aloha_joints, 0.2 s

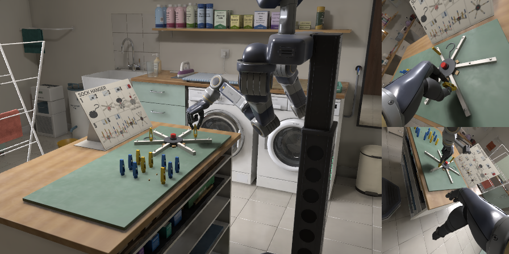R joints 106 43 -50 111 86 -116 -53, 270 -402 172, 0 0 -100, 71 71 0, 96, tips 15 -12 123, 21 106 124, 4 106 125, -13 107 122, -28 104 102. L joints -83 48 50 81 -67 -89 51, 446 -85 96, 0 0 -100, -88 -47 0, 3, tips 15 -33 124, 16 -57 126, 7 -44 64, -10 -42 57, -22 -41 52. Torso joints 613. Base. Camera -248 1390 603, 42 -86 -30, -90 -43 -1
[-1.447, 0.830, 0.878, 1.414, -1.177, -1.549, 0.895, 0.03, 0.015, -0.033, 0.124, 0.016, -0.057, 0.126, 0.007, -0.044, 0.064, -0.010, -0.042, 0.057, -0.022, -0.041, 0.052, 1.854, 0.758, -0.869, 1.943, 1.503, -2.017, -0.916, 1.00, 0.015, -0.012, 0.123, 0.021, 0.106, 0.124, 0.004, 0.106, 0.125, -0.013, 0.107, 0.122, -0.028, 0.104, 0.102, 0.613, 0.000, 0.000, 0.000]

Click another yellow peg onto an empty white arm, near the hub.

[-1.445, 0.826, 0.879, 1.410, -1.174, -1.544, 0.896, 0.01, 0.016, -0.040, 0.122, 0.017, -0.049, 0.123, 0.007, -0.044, 0.064, -0.010, -0.042, 0.057, -0.021, -0.041, 0.053, 1.854, 0.758, -0.869, 1.942, 1.503, -2.017, -0.917, 1.00, 0.015, -0.012, 0.123, 0.021, 0.106, 0.124, 0.004, 0.106, 0.125, -0.013, 0.107, 0.122, -0.028, 0.104, 0.102, 0.613, 0.000, 0.000, 0.000]
